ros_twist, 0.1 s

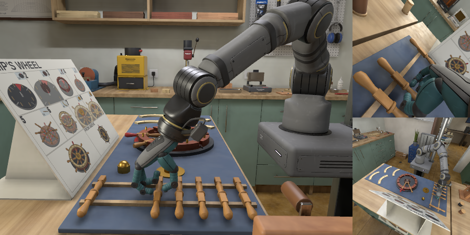R 487 339 15, -21 0 -98, 98 1 -21, 8, tips 15 24 90, 15 54 91, 6 36 62. Base. Camera 450 808 268, 1 -98 -21, -100 -2 1

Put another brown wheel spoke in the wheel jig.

twist: {linear: {x: 0.000, y: 0.000, z: 0.000}, angular: {x: 0.00, y: 0.00, z: 0.00}}
gripper: {position: 0.003}
thumb: {thumb_x: 0.000, thumb_y: 0.030, thumb_z: 0.000}
index: {index_x: 0.000, index_y: -0.020, index_z: 0.000}
middle: {middle_x: 0.000, middle_y: 0.000, middle_z: 0.000}
cmd_vel: {linear: {x: 0.000, y: 0.000}, angular: {z: 0.00}}
